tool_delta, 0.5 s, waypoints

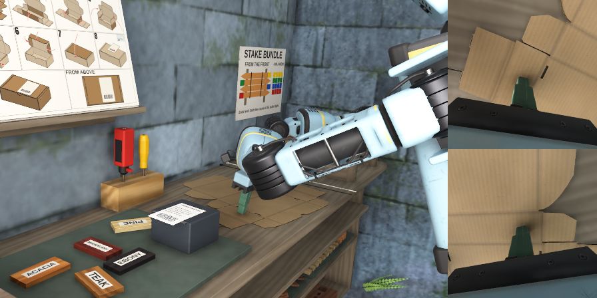R 149 450 1408, -16 98 8, 54 2 84, 0. L 79 450 1198, -17 98 12, 54 -1 84, 0. Base. Camera 466, 1 23 97, 100 -6 0

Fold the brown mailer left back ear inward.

R501501504500500500500 L558456492500499499500 B500500500
